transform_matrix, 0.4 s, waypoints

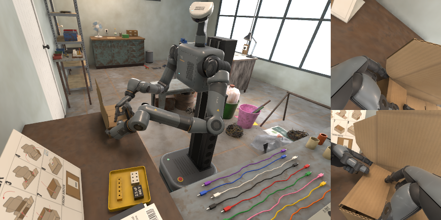R 537 29 65, -2 53 -84, 100 3 -1, 72, tips 18 -14 121, 29 105 124, 6 44 75, -13 40 67. L 611 114 77, 2 -93 -37, -82 -22 52, 36, tips 17 -13 124, 27 -87 127, 6 -44 73, -13 -40 65. Base. Camera 686 892 614, -38 -78 -49, -91 41 4
right matrix: -0.019 1.000 -0.022 0.537 0.845 0.027 0.534 0.029 0.535 -0.009 -0.845 0.065; gripper: 0.072; thumb: 0.018 -0.014 0.121; index: 0.029 0.105 0.124; middle: 0.006 0.044 0.075; ring: -0.013 0.040 0.067
left matrix: 0.567 -0.823 0.018 0.611 -0.294 -0.223 -0.929 0.114 0.769 0.522 -0.369 0.077; gripper: 0.036; thumb: 0.017 -0.013 0.124; index: 0.027 -0.087 0.127; middle: 0.006 -0.044 0.073; ring: -0.013 -0.040 0.065
base: 0.000 0.000 0.000

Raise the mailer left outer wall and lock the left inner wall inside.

right matrix: -0.016 1.000 -0.027 0.534 0.848 0.027 0.529 0.031 0.529 -0.015 -0.848 0.057; gripper: 0.073; thumb: 0.015 -0.016 0.119; index: 0.029 0.106 0.124; middle: 0.006 0.044 0.076
left matrix: 0.360 -0.933 0.022 0.594 -0.505 -0.215 -0.836 0.152 0.784 0.290 -0.549 0.061; gripper: 0.024; thumb: 0.016 -0.014 0.123; index: 0.026 -0.077 0.124; middle: 0.006 -0.044 0.075; ring: -0.013 -0.040 0.067
